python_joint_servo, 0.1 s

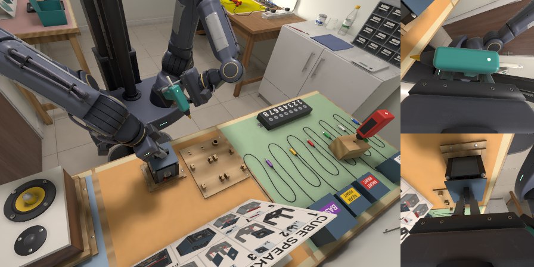R joints 15 22 36 109 -9 48 119, 418 -62 123, 5 47 -88, -99 11 0, 11. L joints -50 22 -50 113 42 93 116, 282 47 195, -50 -69 -52, -53 -24 82, 51. Torso joints 419. Base. Camera 750 -189 627, -50 41 -76, 56 82 8
right.servo_j([0.269, 0.386, 0.628, 1.904, -0.150, 0.833, 2.080])
right.gripper.move(0.011)
left.servo_j([-0.866, 0.378, -0.875, 1.970, 0.736, 1.617, 2.032])
left.gripper.move(0.051)
torso.move(0.419)
base.move(0.000, 0.000, 0.000)

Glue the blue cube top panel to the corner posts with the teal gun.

right.servo_j([0.272, 0.393, 0.623, 1.914, -0.154, 0.817, 2.075])
right.gripper.move(0.006)
left.servo_j([-0.866, 0.378, -0.876, 1.969, 0.736, 1.619, 2.033])
left.gripper.move(0.047)
